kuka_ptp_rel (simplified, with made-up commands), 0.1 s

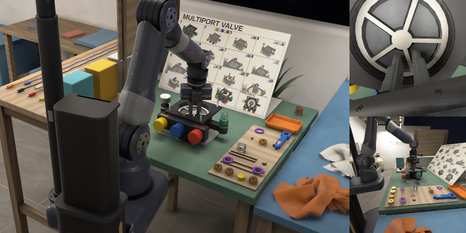R joints 14 28 97 0 56 -37, 452 -95 84, 0 0 -100, 39 -92 0, 17. Torso joints 479. Base. Camera -966 -470 870, 84 27 -48, 32 -95 4

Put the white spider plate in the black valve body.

PTP_REL {A1 0.00, A2 -0.28, A3 -0.16, A4 0.00, A5 0.44, A6 0.01}
GRIP(16.8)
